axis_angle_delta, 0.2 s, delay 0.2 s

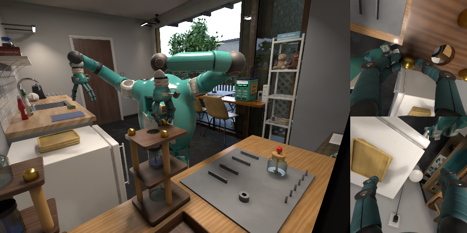R 249 -421 1157, 0 -1 -100, 0 100 -1, 126, tips 0 -75 146, 12 74 147, -12 74 147. L 400 155 1098, 0 0 -100, 94 -34 0, 33, tips 0 26 145, 12 -24 146, -12 -24 146. Base. Camera 1029 420 1315, -91 -31 -28, -31 95 -5

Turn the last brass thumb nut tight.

right position: 0.0 0.0 0.0
left position: -0.1 0.0 0.0; rotation: 0.00 0.00 1.00 51.2; gripper: 3.3; thumb: 0.0 -0.1 0.0; index: 0.0 0.0 0.0; middle: 0.0 0.0 0.0
base: 0.0 0.0 0.0
